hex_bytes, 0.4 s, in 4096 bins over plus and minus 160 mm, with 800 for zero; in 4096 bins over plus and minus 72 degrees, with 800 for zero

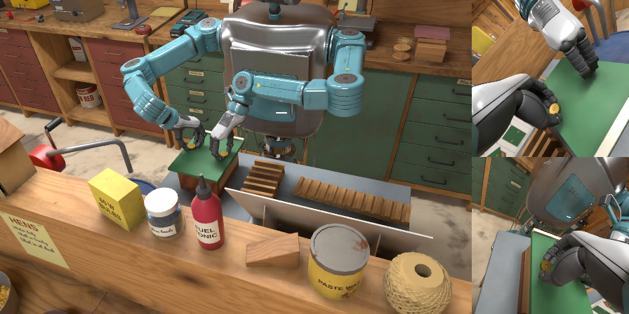R -189 715 921, 1 100 0, 84 0 55, 22, tips 15 28 124, 24 64 125, 7 64 125. L -82 715 874, -1 100 0, 67 0 75, 23, tips 15 -28 124, 24 -65 125, 6 -65 125. Base. Camera 835, -4 64 77, 100 6 0

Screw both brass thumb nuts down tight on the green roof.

8037FD8057FB7FC9FAF4C80A85E7E27FA7E07ED7FC7E57ED8018008047F67FC9FDF2D80679A7E27F38227FA80082D7ED800800800
